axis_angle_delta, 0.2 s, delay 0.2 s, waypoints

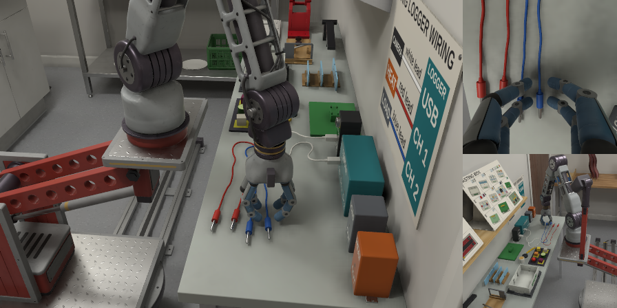R 599 -264 27, 0 4 -100, 99 12 0, 23, tips 18 -19 146, 18 20 146, -18 19 146, -18 -20 146. Base. Camera 624 -989 644, -11 83 -55, 99 12 -2

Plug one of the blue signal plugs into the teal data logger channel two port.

position: 0.0 0.0 -1.4; rotation: -0.66 -0.74 -0.11 0.1; gripper: 1.0; thumb: 0.0 0.4 -0.1; index: 0.0 -0.5 -0.2; middle: 0.0 -0.6 -0.2; ring: 0.0 0.5 -0.2
base: 0.0 0.0 0.0
